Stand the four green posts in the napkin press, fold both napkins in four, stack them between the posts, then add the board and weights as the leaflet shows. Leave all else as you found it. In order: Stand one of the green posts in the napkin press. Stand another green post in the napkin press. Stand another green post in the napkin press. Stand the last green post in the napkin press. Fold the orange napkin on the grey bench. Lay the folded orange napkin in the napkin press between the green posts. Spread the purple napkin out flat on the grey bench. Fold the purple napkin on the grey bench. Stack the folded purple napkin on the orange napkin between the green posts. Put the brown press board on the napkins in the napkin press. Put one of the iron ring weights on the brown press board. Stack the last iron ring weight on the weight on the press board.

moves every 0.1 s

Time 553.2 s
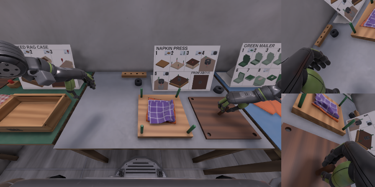C548 R613608323500600500406500535010t515534624i523558625m506561625r490542556l478542551e632551244 L439573325500600500449500414060t515490624i521416626m504416626r487415622l473413609e366543260 E500548

Rr499502499
hold
R500495500
R500487499
R499477499m500492496
R498469499t500514495i500495498m500491495
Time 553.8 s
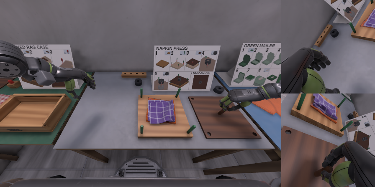C548 R613604322500600500406500535008t516535624i523556624m506562626r490543556l478542551e632550243 L439573325500600500449500414060t515490624i521416626m504416626r487415622l473413609e366543260 E500548

R497464499i500496498m500489495
R496462499t501509497i500496499
R495462500t501508497m500498500
R495463500t499493504i501503502m500504504r500497511l501498509
R496476500t500496502i500501501m500503503r500497510l501498508
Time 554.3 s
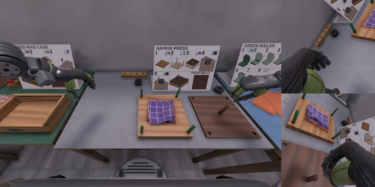C548 R612584323500600500406500535000t516545621i523554624m506553622r490543556l478541551e632550245 L439573325500600500449500414060t515490624i521416626m504416626r487415622l473413609e367543260 E500548

R498492499t499493503i500502501m500503502l501498507
Rl500500502
R500501500t500494501i500504500m500503500r500500501
R500504501t500484500i500515500m500515500
R501510501t500484500i500516500m500515500
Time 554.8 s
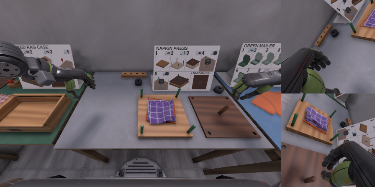C548 R611580323500600500406500535011t515534624i523560625m506560625r490540566l478539559e632550245 L439573325500600500449500414060t515490624i521416626m504416626r487415622l473413609e366543260 E500548

R502514501
R503515502
R503514502
R503514502
R502514502
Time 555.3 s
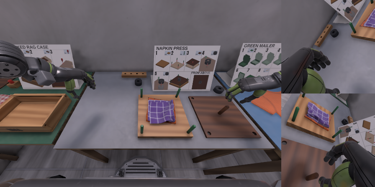C548 R613587324500600500406500535036t515521624i523572625m506572625r490540566l478539559e632550245 L439573325500600500449500414060t515490624i521416626m504416626r487415622l473413609e366543260 E500548

R502514502
R502514502
R503514501
R502510501
hold
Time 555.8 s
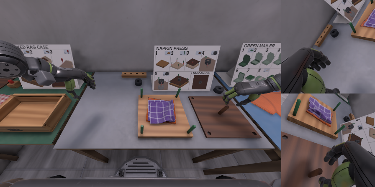C548 R615594325500600500406500535036t515521624i523572625m506572625r490540566l478539559e632551246 L439573325500600500449500414060t515490624i521416626m504416626r487415622l473413609e366543260 E500548

hold
R499501499
hold
R499507499
R498516499
R498523498
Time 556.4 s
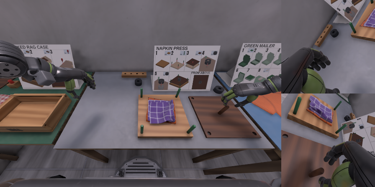C548 R614597325500600500406500535036t515521624i523572625m506572625r490540566l478539559e632551245 L439573325500600500449500414060t515490624i521416626m504416626r487415622l473413609e367543260 E500548

R499525499t500503500i500498500m500499500
R500523500t500512500i500489500m500489500
R500520500t500512500
R499513500t500511500i500488500m500489500
Rt501503499i500498499m500499499
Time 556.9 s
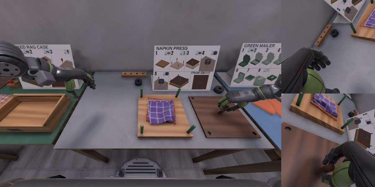C548 R614608324500600500406500535014t515532624i524561625m506561625r490540566l478539559e632552245 L439573325500600500449500414060t515490624i521416626m504416626r487415622l473413609e366543260 E500548

Rt501512496i499494498m500495498r500500498l501500498
Rt503523490i498491496m500491495r500500497
Rt503528488i498487496m499487495l501500497
Rr500500497
Ri498487495m499487494r500500497l501500498
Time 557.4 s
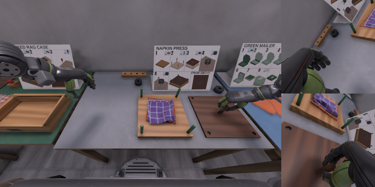C548 R614608324500600500406500535009t515535623i523559625m505560624r490540563l479539556e632552246 L439573325500600500449500414060t515490624i521416626m504416626r487415622l473413609e366543260 E500548

Rt503526489i498487495l500500498
Rm500487494r500500497l500500498
hold
Rr500501497l500501498
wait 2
R500497499r500501498l500501498
R500492499
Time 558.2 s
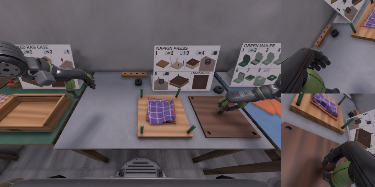C548 R614608324500600500406500535008t515536623i524558625m505560625r490541557l478541552e632552245 L439573325500600500449500414060t515490624i521416626m504416626r487415622l473413609e366543260 E500548

R499488500
R498486499m500486493r500502499
R498488499
hold
hold
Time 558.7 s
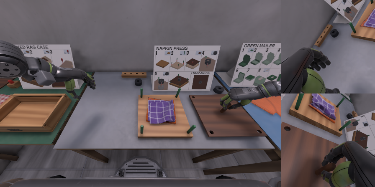C548 R614603324500600500406500535008t515536623i524558625m506560625r490543556l478541551e632551245 L439573325500600500449500414060t515490624i521416626m504416626r487415622l473413609e366543260 E500548

hold
R499489499
R499479499
R498471499
R497467499
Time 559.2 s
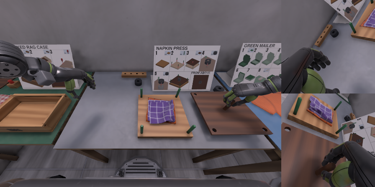C548 R614594324500600500406500535008t515536623i524558625m506560625r490543556l478541551e632551245 L439573325500600500449500414060t515490624i521416626m504416626r487415622l473413609e366543260 E500548

R496460499
R494457499
R487461499
R478469500
R466482500
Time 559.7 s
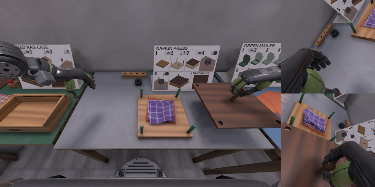C548 R607576324500600500406500535008t515536623i524558625m506560625r490543556l478541551e632550248 L439573325500600500449500414060t515490624i521416626m504416626r487415622l473413609e366543260 E500548

R456493500
R450499500
R449500500t502524489i497487494
R449500500
R449499500e497501519
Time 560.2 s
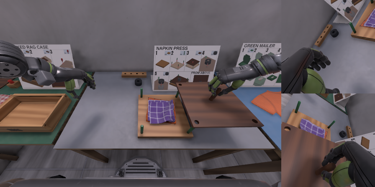C548 R581575325500600500406500535008t515536623i524558624m506560625r490543556l478541551e631552253 L439573325500600500449500414060t515490624i521416626m504416626r487415622l473413609e366543260 E500548

R449499500e496500522
R449499500
R449500499500499500500
R449499500
R450500500
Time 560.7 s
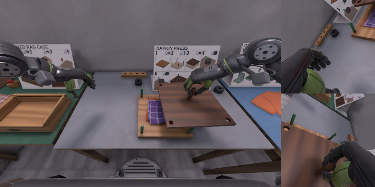C548 R554575325501600500406501534008t515536623i524558624m506560625r490543556l478541551e627553267 L439573325500600500449500414060t515490624i521416626m504416626r487415622l473413609e367543260 E500548

R450499500
R452499500e482499535
R456500499e480497533
R468500499t503524490m500485492e486499523
R481501499e489499515
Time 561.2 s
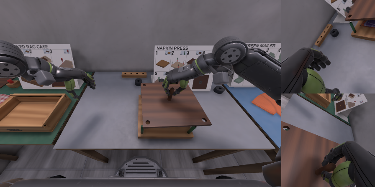C548 R533575325501600500406501534008t515536623i524558624m506560625r490543556l478541551e618554284 L439573325500600500449500414060t515490624i521416626m504416626r487415622l473413609e367543259 E500548

R488501499e494500509
R490501499e494499508
R494502499e498500504
hold
hold
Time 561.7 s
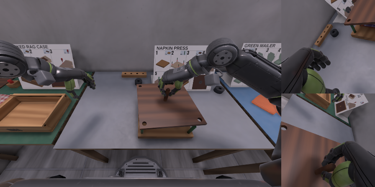C548 R528576325500600500406500534008t515535624i525557624m508560625r490543556l478541551e616554287 L439573325500600500449500414060t515490624i521416626m504416626r487415622l473413609e367543259 E500548

hold
Rt504525489
hold
R501499498
hold
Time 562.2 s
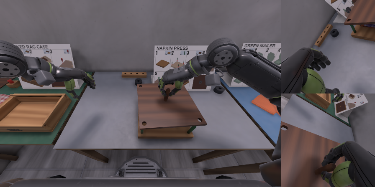C548 R529576325500600500406500534008t515535624i525557624m508560625r490543556l478541551e616554287 L439573325500600500449500414060t515490624i521416626m504416626r487415622l473413609e367543259 E500548

hold
hold
R500501499501501500500
R500502498501502500500
R500502497501502500500
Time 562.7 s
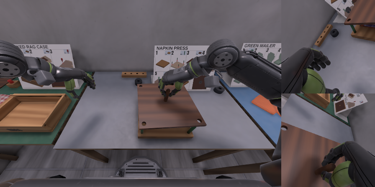C548 R529577325500600501407500536008t515535624i525557624m508560625r490543556l478541551e616554287 L439573325500600500449500414060t515490624i521416626m504416626r487415622l473413609e367543259 E500548

R500502497502502500500
R500502498502502500500
R500502498502503500500
R500502498502503500500
R500502498502502500500
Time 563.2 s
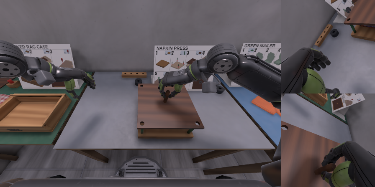C548 R529578324501600505408499540008t515535624i525557624m508560625r490543556l478541551e617555286 L439573325500600500449500414060t515490624i521416626m504416626r487415622l473413609e367543259 E500548

hold
Rt505525489i496488495m497484491
hold
hold
R500500498
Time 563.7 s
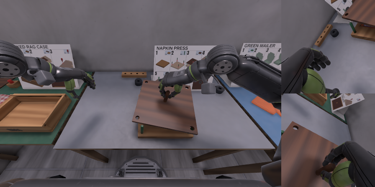C548 R529579324501600505408499540007t518535623i522559624m503557623r490543556l478541551e617555285 L439573325500600500449500414060t515490624i521416626m504416626r487415622l473413609e367543259 E500548

R500502498
R500503498t500525489i498485494m502489493
R500504499t497524490m502490494
R501505499
R501505499t494524490i498483493m501492495
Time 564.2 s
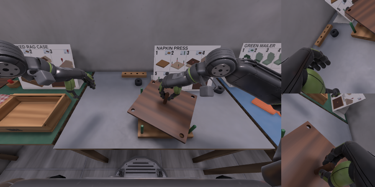C548 R529581324501600505409499540007t522536623i523560625m505555623r490543556l478541551e618556285 L439573325500600500449500414060t515490624i521416626m504416626r487415622l473413609e367543259 E500548

R500505499
R500505499t493524490
R500505499
R500505499t492524490
R500505499
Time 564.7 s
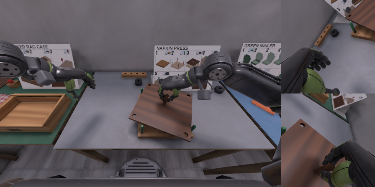C548 R528584324501600505409499540008t519535624i523560625m506557623r490543556l478541551e618557284 L439573325500600500449500414060t515490624i521416626m504416626r487415622l473413609e367543259 E500548

R500505499
R501505499t494525489i498485494
R501505498
R500505498
R500505498
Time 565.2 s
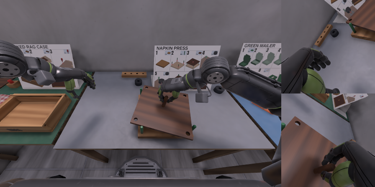C548 R529587324501600505409498541008t516535624i525559625m506558623r490543556l478541551e618558283 L439573325500600500449500414060t515490624i521416626m504416626r487415622l473413609e367543259 E500548

R500505499
R500505499
R500505498
R500505498500499500500
R500505499
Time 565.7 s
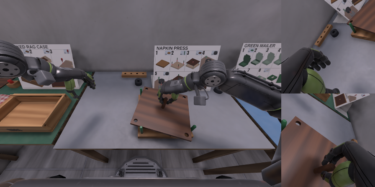C548 R529590324500600505408498540008t515535624i525559625m506558623r490543556l478541551e618560283 L439573325500600500449500414060t515490624i521416626m504416626r487415622l473413609e367543259 E500548

R500506499
R500506499
R500505498
R500505498
R500505498
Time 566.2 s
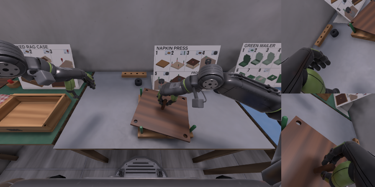C548 R529593324500600505408498540008t515535624i525559625m506558623r490543556l478541551e619561282 L439572325500600500449500414060t515490624i521416626m504416626r487415622l473413609e367543259 E500548

R500505499
R499505498
R500506498
R500506498t497524490i496484494m499489495
R500506498
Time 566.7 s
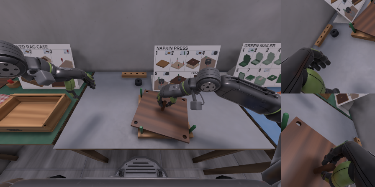C548 R529596324500600505408498540008t515535624i525559625m506558623r490543556l478541551e619562281 L439573325500600500449500414060t515490624i521416626m504416626r487415622l473413609e367543259 E500548

R500505499
R500505499
R500499499t499524490i496484493m501488494
hold
hold
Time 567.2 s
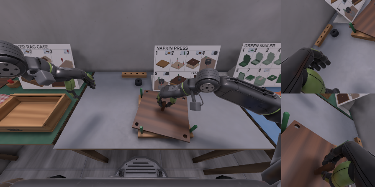C548 R529597324501600505408499540008t515535624i524559625m506558624r490543556l478541551e619563282 L439573325500600500449500414060t515490624i521416626m504416626r487415622l473413609e367543259 E500548

hold
Rm499489494
hold
Rt498523490l500501500
R500496499500501500500t498521491i497485493
R500493500t498520492m501490494
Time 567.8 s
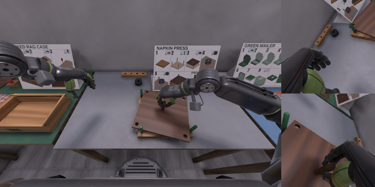C548 R528597324501600505408498540008t514535624i523559625m505558624r490543556l478542551e619563282 L439573325500600500449500414060t515490624i521416626m504416626r487415622l473413609e367543259 E500548

R500492500500501500500t498519493i498486494
R500492499500501500500m501491495
R500492499501502500500t498519493
R500492499m500492496
R500495499t503518494
